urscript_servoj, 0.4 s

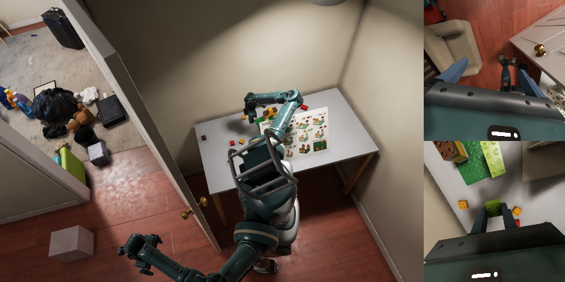R joints 70 116 -98 98 -85 62 -44, 184 -626 136, 1 -1 -100, -41 91 -1, 30. L joints -22 133 35 84 129 -99 19, 431 367 491, 0 0 -100, 0 -100 0, 110. Torso joints 428. Base. Camera -2 508 1625, 23 -52 -82, -97 -20 -14
servoj([1.2179, 2.0251, -1.7188, 1.7166, -1.4800, 1.0821, -0.7681]) # right
rq_move(185) # right
servoj([-0.3823, 2.3239, 0.6155, 1.4686, 2.2518, -1.7219, 0.3278]) # left
rq_move(0) # left
set_torso([0.428])
set_base([0.000, 0.000, 0.0000])

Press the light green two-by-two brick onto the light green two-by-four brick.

servoj([1.2167, 2.1919, -1.8112, 1.7122, -1.4185, 1.0221, -1.0951]) # right
rq_move(255) # right
servoj([-0.3838, 2.3256, 0.6161, 1.4665, 2.2523, -1.7222, 0.3275]) # left
